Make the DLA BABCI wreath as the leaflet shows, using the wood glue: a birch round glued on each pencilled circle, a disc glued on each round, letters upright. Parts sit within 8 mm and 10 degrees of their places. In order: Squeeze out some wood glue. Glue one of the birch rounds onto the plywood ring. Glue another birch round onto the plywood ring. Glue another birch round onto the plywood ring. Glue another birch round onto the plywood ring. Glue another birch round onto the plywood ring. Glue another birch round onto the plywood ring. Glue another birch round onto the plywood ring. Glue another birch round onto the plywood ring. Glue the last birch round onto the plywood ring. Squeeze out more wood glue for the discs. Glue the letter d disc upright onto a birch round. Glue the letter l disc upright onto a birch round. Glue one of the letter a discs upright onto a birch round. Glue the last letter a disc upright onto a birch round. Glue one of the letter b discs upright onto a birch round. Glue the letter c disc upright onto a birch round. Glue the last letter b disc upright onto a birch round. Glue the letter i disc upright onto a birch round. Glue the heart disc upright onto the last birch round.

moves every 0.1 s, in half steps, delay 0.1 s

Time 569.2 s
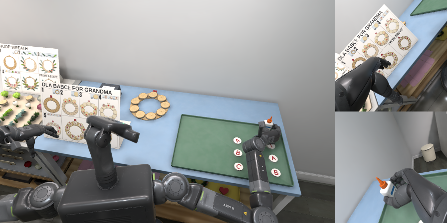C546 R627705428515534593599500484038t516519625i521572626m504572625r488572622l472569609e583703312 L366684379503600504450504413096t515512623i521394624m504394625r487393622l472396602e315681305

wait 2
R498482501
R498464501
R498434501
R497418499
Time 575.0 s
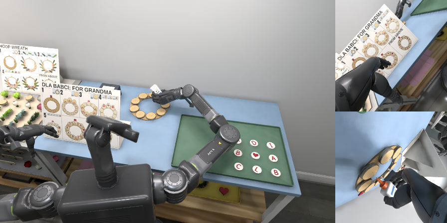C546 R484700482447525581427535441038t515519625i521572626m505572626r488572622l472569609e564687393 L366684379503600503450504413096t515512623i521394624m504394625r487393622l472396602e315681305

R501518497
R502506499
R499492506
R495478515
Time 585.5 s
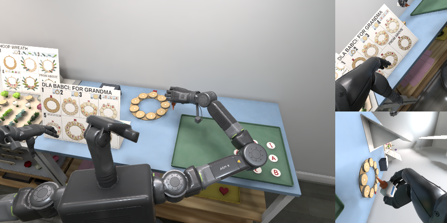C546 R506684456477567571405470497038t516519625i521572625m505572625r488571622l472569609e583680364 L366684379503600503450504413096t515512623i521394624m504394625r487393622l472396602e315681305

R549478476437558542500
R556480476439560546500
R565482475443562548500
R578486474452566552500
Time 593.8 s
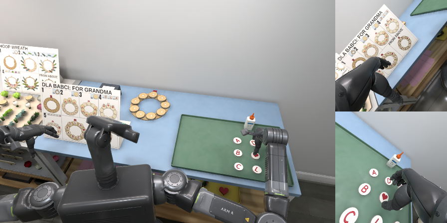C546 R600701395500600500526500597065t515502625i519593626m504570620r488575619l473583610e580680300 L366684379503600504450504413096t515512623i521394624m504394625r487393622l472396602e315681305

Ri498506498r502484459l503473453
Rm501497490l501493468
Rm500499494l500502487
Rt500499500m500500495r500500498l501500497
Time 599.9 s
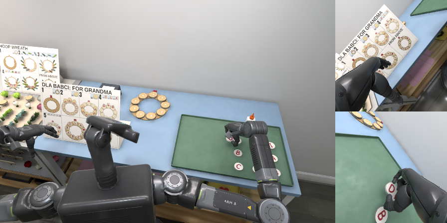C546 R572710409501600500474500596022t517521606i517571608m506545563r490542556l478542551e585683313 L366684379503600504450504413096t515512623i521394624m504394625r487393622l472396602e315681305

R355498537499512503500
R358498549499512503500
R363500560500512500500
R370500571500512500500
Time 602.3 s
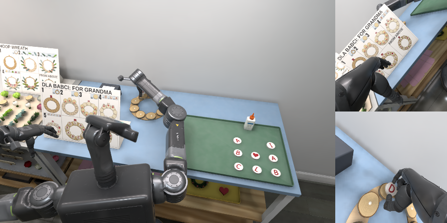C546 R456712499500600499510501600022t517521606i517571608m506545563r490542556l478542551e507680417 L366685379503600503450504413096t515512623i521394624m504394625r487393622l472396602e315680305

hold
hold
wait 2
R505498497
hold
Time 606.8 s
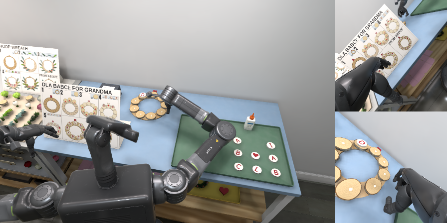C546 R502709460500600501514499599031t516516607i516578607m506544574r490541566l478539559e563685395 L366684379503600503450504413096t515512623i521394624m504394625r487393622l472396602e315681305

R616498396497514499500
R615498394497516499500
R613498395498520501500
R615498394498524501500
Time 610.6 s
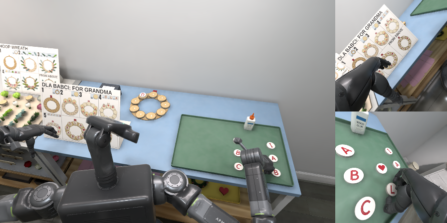C546 R601720373500600500590500543030t516516607i516578607m506544574r490541566l478539559e570683284 L366684379503600504450504413096t515512623i521394624m504394625r487393622l472396602e315681305

hold
Rt501504500i501495500
Rt500503500i500495500
Rt500501500i500498500
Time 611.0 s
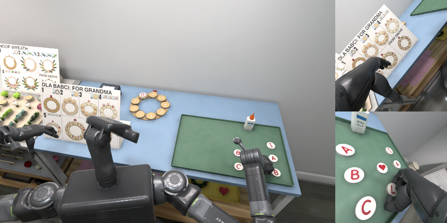C546 R601721373500600500590500543023t516521606i517573607m506544574r490541566l478539559e570684284 L366684379503600504450504413096t515512623i521394624m504394625r487393622l472396602e315681305

hold
Rt500502499i500497499m500500497r500500498l500500498
Rt500505499i501495498r500500497l501500497
Rm500500497
Rt501506499i501493498m500500497r500500497l501501497
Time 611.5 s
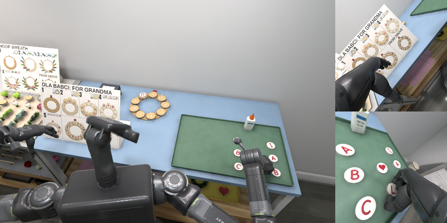C546 R601721373500600500590500543022t516521606i517571607m506544571r490541564l479539557e570684284 L366684379503600504450504413096t515512623i521394624m504394625r487393622l472396602e315681305

Rm500500497r500500497
Rm500500497l500501498
Rm500500497r500500497l500500498
R501492502e502506503
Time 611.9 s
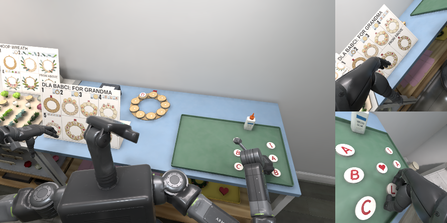C546 R601721373500600500590500543021t517521606i517571607m506544568r490541561l479540554e570683284 L366684379503600504450504413096t515512623i521394624m504394625r487393622l472396602e315681305

R501476502t500506498m500500497r500501497l500501498
R490456511500498500500
R476440525500492500500
R449446554500482500500m500501498r500501498l500501499
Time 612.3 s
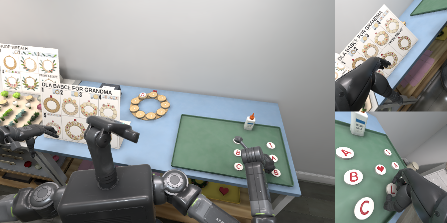C546 R601717374500600500590500543021t517521607i517571607m506544565r490541558l478541552e571683285 L366684379503600504450504413096t515512623i521394624m504394625r487393622l472396602e315681305

R422468582500472500500e544490567
R403490604498466501500e555494591
R394498612500466500500e556494611
R392500613500470500500e552492631
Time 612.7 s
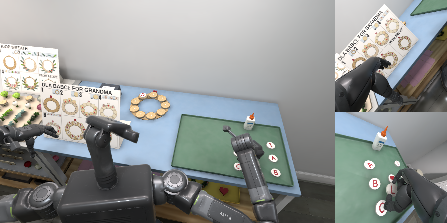C546 R587710387500600500582500557022t517521607i517571607m506545563r490542556l478542551e578681297 L366684379503600504450504413096t515512623i521394624m504394625r487393622l472396602e315680305

R389500613500474500500e547500645
R390500614500478500500
R390498614500482500500
R392498613500484500500
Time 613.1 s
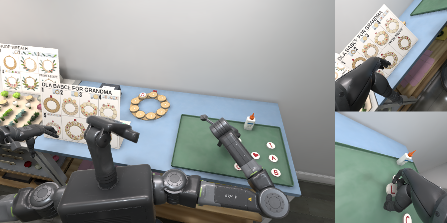C546 R566710409500600500570500571022t517521607i517571607m506545563r490542556l478542551e587680325 L366684379502600504450504413096t515512623i521394624m504394625r487393622l472396602e315681305

R391498612501486502500
R391498612501488502500
R392498611501492502500
R392500611502494499500e430518658
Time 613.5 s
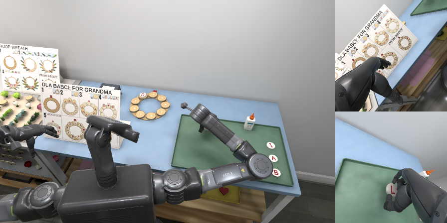C546 R544710430500600500563500577022t517521607i517571607m506545563r490542556l478542551e584684360 L366684379502600503450504413096t515512623i521394624m504394625r487393622l472396602e315681305

R391500612502494499500e418508644
R390496610e409502629
R390496610503496501500e398500619
R393496608503496501500e394496602
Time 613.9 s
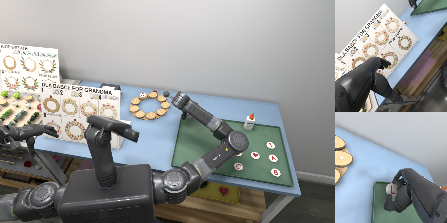C546 R523710452500600499560501580022t517521607i517571607m506545563r490542556l478542551e569687389 L366684379502600503450504413096t515512623i521394624m504394625r487393622l472396602e315681305

R394500610e388494592
R394496612503496501500e379488581
R392498611e371484572
R398500607
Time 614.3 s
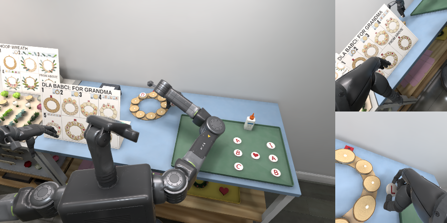C546 R499710476500600499558501581022t517521607i517571607m506545563r490542556l478542551e540685410 L366684379503600503450504413096t515512623i521394624m504394625r487393622l472396602e315681305

R400504604503498501500
R414504592
R427502579
R448502559
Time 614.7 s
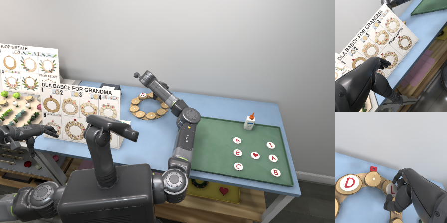C546 R481711493500600499558501582022t517521607i517571607m506545563r490542556l478542551e519682416 L366685379503600503450504413096t515512623i521394624m504394625r487393622l472396602e315681305

R466502540
R483500522t498506498r499501500
hold
hold
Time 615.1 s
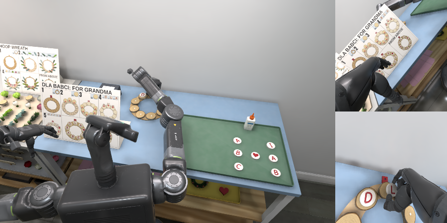C546 R472712502500600499558501582022t517522607i517571607m506545563r490542556l478542551e502679417 L366684379503600503450504413096t515512623i521394624m504394625r487393622l472396602e315681305

R504498500502500499500
hold
hold
hold
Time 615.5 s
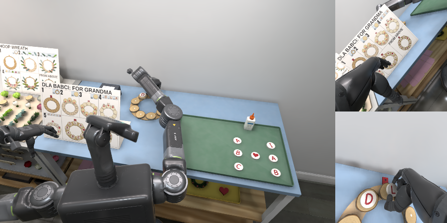C546 R472712503500600500558500582022t515522606i517572608m506545563r490543556l478542551e502679417 L366684379503600503450504413096t515512623i521394624m504394625r487393622l472396602e315681305

hold
R505496497
R507496496
hold
hold
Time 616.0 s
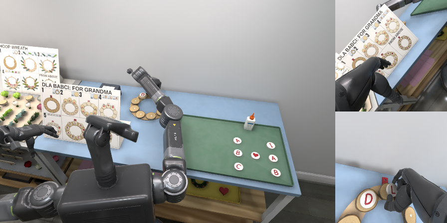C546 R473711503500600500558500582022t515522606i517572608m506545563r490543556l478542551e503679417 L366684379503600503450504413096t515512623i521394624m504394625r487393622l472396602e315681305

R501498497
hold
Rt501506498
R500504500
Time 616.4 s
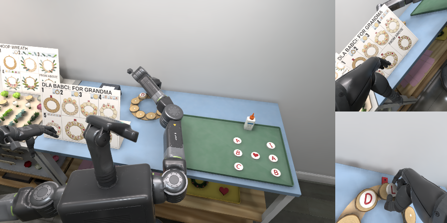C546 R473711502500600500558500582022t515522606i517572608m506545563r490543556l478542551e503679417 L366684379503600503450504413096t515512623i521394624m504394625r487393622l472396602e315681305

R498510501
R497520502
R498522501
R500522500
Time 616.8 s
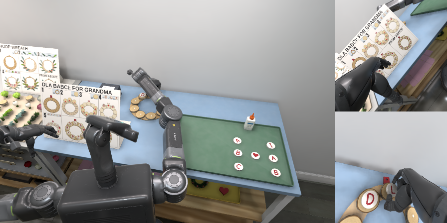C546 R472714503500600500558500582022t516522606i517571608m506545563r490543556l478542551e502680417 L366684379503600503450504413096t515512623i521394624m504394625r487393622l472396602e315681305

R502516499t500505498i501494498
R503510498t500502499i500497499
Rt500499500i500501500
hold
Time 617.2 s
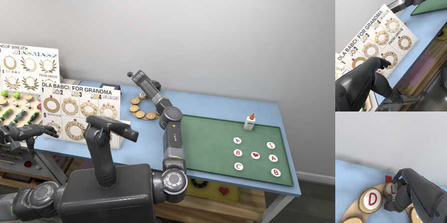C546 R472718503500600500558500582022t516522606i517572608m506545563r490543556l478542551e502682417 L366684379503600503450504413096t515512623i521394624m504394625r487393622l472396602e315681305

Rt500498500i500502500
Rt499497500i500502500
Rt499496501i499504500
R501498497t500497500m500499503r500499502l500499501
Rm500499506r500500504l500500503
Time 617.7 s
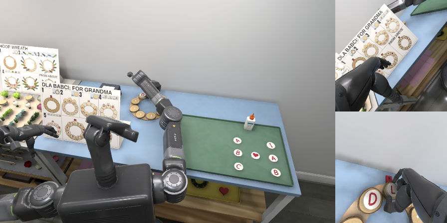C546 R472718503500600500558500582028t515517607i516576608m506545563r490543556l478542551e502683417 L366684379503600503450504413096t515512623i521394624m504394625r487393622l472396602e315681305

Ri500501500m500500506r500499503l500499503
Rm500500506r500498506l501498506
Rm500500506r500498505
Rr500499505l500500503
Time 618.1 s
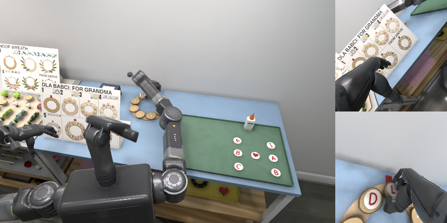C546 R472718503500600500558500582029t516517607i516577608m506544571r490541562l478540556e502683417 L366684379503600503450504413096t515512623i521394624m504394625r487393622l472396602e315681305

Rl500500502
hold
hold
R505482497
R510468494t500499501i500501500
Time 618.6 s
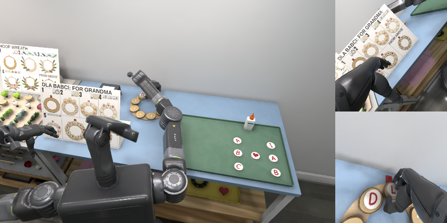C546 R472717503500600500558500582029t516517607i516577608m506544574r490540566l478539559e502682417 L366684379503600503450504413096t515512623i521394624m504394625r487393622l472396602e315681305

R528454477e540480500
R552456458t500499500
R583468436
R603484420
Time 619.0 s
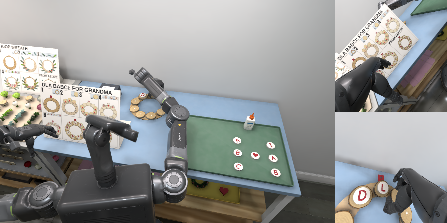C546 R478710498500600501558499582030t516516607i516578608m506544574r490540566l478539559e510680417 L366684379503600503450504413096t515512623i521394624m504394625r487393622l472396602e315681305

R619498411
R621500407e642520448
R622498404e635514436
R620498405e624510426
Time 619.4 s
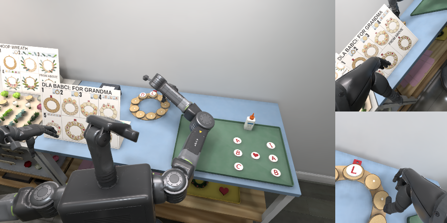C546 R503709480500600501558499582031t516516607i516578608m506544574r490540566l478539559e545685408 L366684379503600503450504413096t515512623i521394624m504394625r487393622l472396602e315681304

R620500405
R621500407
R621498407
R621498407
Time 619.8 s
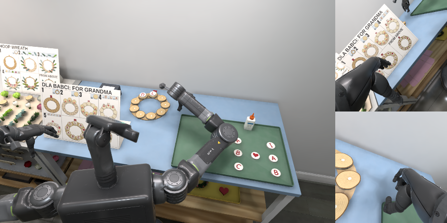C546 R523709465500600501558499582031t516516607i516578608m506544574r490540566l478539559e562687395 L366684379503600503450504413096t515512623i521394624m504394625r487393622l472396602e315680304

R620498405
R620498405
R620498405
R618498406
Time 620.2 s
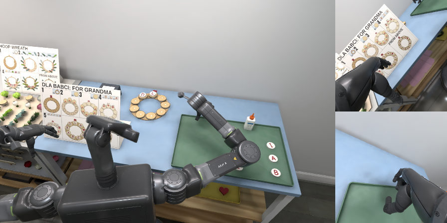C546 R547709447500600501558499582031t516516607i516578608m506544574r490540566l478539559e579686372 L366684379503600503450504413096t515512623i521394624m504394625r487393622l472396602e315680304

R618498406498498501500
R618498406e523478349
R618496406e507482354
R615498408e494488364
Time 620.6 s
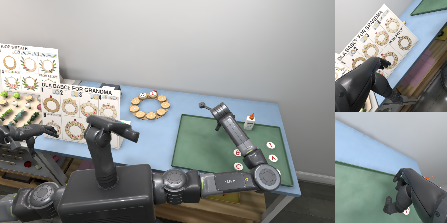C546 R570709429500600500557500582031t516516607i516578608m506544574r490540566l478539559e588681343 L366684379503600503450504413096t515512623i521394624m504394625r487393622l472396602e315680305

R619498408e485486372
R619498408e478492384
R617500407e475498400
R617504407e473504416
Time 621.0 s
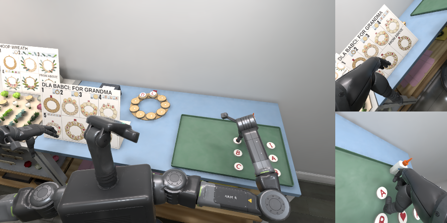C546 R593709412500600500557500582031t516516607i516578608m506544574r490540566l478539559e586679318 L366684379503600504450504413096t515512623i521394624m504394625r487393622l472396602e315681305

R611506413e475508431
R603510420e479510447
R588512433
R569514445
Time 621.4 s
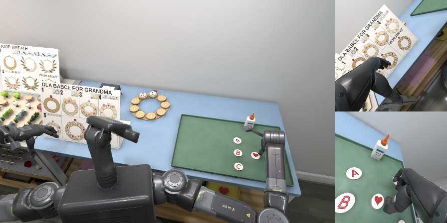C546 R617711394499600500557500582031t516516607i516578608m506544574r490540566l478539559e581681301 L366684379503600504450504413096t515512623i521394624m504394625r487393622l472396602e315681305

R549510462
R533506474
R518502487
hold
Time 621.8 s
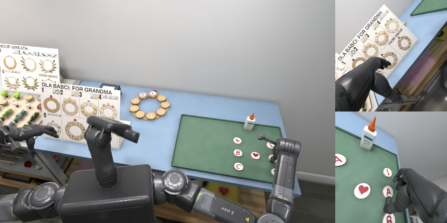C546 R625713388499600500557500582031t516516607i516578608m506544574r490540566l478539559e579682299 L366684379503600504450504413096t515512623i521394624m504394625r487393622l472396602e315681305

hold
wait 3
R495498503
hold
hold
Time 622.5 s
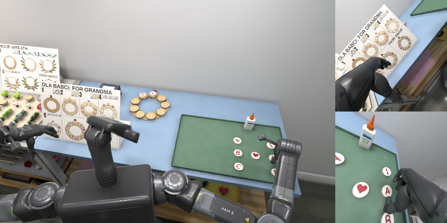C546 R624713389500600500557500582031t516516607i516578608m506544574r490540566l478539559e579682299 L366684379503600504450504413096t515512623i521394624m504394625r487393622l472396602e315681305

hold
R500512500
R500524500
R500530500
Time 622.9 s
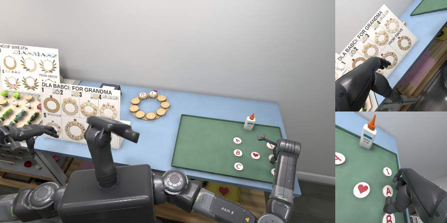C546 R624715389500600500557500582031t516516607i516578608m506544574r490540566l478539559e579682299 L366684379503600504450504413096t515512623i521394624m504394625r487393622l472396602e315681305

R500528500
R498522501
R498516501t500502500i500498500
Rt500505500i500495500
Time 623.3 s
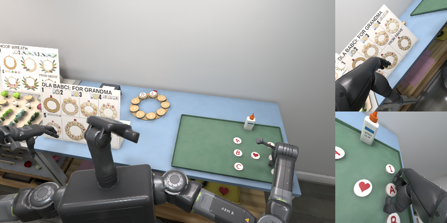C546 R624720389500600500557500582030t516516607i516578608m506544574r490540566l478539559e579683298 L366684379503600504450504413096t515512623i521394624m504394625r487393622l472396602e315681305

hold
Rt501505500i501495500
Ri501495500
Rt500500499i500499500
Ri500498499l501500500
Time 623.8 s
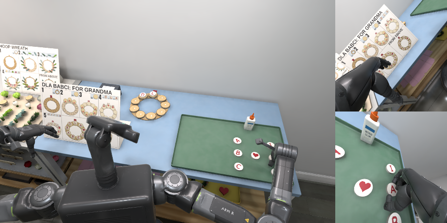C546 R624721389500600500557500582022t517521607i517572608m506544574r490540566l478539559e579683298 L366684379503600504450504413096t515512623i521394624m504394625r487393622l472396602e315681305

Rt500503499i501496498m500500497r500500497l501500498
Rt500505499i501494498
Rm500500497r500500497l501500497
Rt501507498i501493498m500500497r500500497
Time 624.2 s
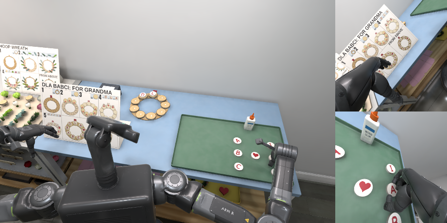C546 R624721389500600500557500582022t516521607i517571607m506544572r490540564l479539558e579683298 L366684379503600504450504413096t515512623i521394624m504394625r487393622l472396602e315681305

Rt501506499i501494499m500500497l501500498
Rt500504499i500496499m500500497r500500497l500500498
Rt500503499i500497499m500500497l500500498
R498490501r500501498l500501498
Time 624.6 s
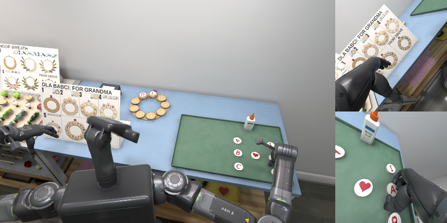C546 R624721389500600500557500582022t517521607i517571608m506544568r490540560l479540555e579683298 L366684379503600504450504413096t515512623i521394624m504394625r487393622l472396602e315681305

R498476501l500501499
R491458508r500502500l500501500
R476442518e507492515
R449446539500502500500e511490521
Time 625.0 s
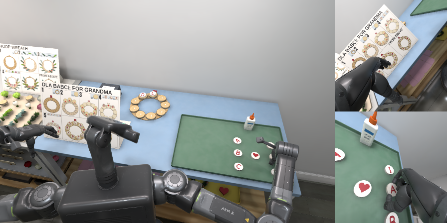C546 R624717389500600500557500582022t517521607i517572608m506544566r490541559l478541553e579682298 L366684379502600504450504413096t515512623i521394624m504394625r487393622l472396602e315681305

R420466565500504500500e516488533
R397486584499504498500i501496499m500500501e520484547
R385498592500504500500t500503499i501495499e523488563
R380498595500504500500t500504499m500501499r500500499l500500499e526494576
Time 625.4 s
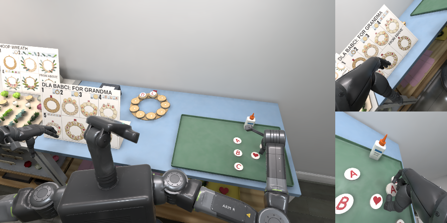C546 R610710399500600500558500581022t517521607i517572608m506544566r490542559l478541554e582680304 L366684379502600504450504413096t515512623i521394624m504394625r487393622l472396602e315680305

R382498594500506500500t500505499i501494498m500501498r500501498l500501498e528498593
R382498594500506500500i501493498m500500497e526504612
R380500595t500506498i501493497m500500498r500501498
R382500594501504502500l500500499
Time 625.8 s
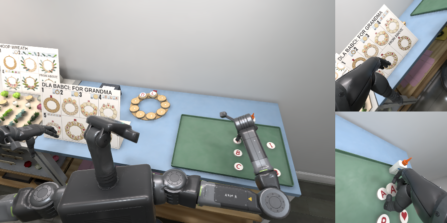C546 R584709420501600500562500579022t517521607i517571608m506544564r490543557l478542552e588680328 L366684379502600504450504413096t515512623i521394624m504394625r487393622l472396602e315681305

R382498594501506502500m500501499
R382498594500506500500
R382498591500504500500
R382498591500504500500t500505498i501494498e453524658
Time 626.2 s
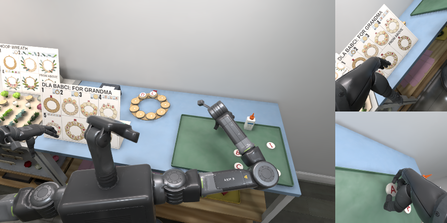C546 R564710435500600500564500577022t517521607i517571608m506545563r490543556l478542551e587683350 L366684379502600503450504413096t515512623i521394624m504394625r487393622l472396602e315681305

R381498592500504500500r499500499e436516654
R381498592500506500500t500502499i500496499m500499501r499500500e424510645
R382498591t500503499m500499502r500499501l501500501
R382498591500504500500t500502499m500499503r500499502l501499502
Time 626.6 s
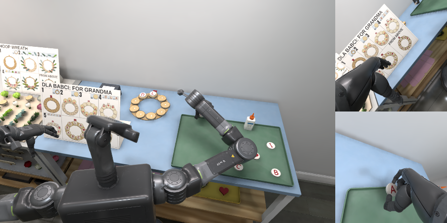C546 R541710453500600500566500575022t517521607i517571608m506545563r490543556l478542551e575687379 L366684379503600503450504413096t515512623i521394624m504394625r487393622l472396602e315681305

R382498591500504500500r500499502
R381498592502506499500
R382498591t500503499e380486588
R386500589t500504499i501495498e377482575
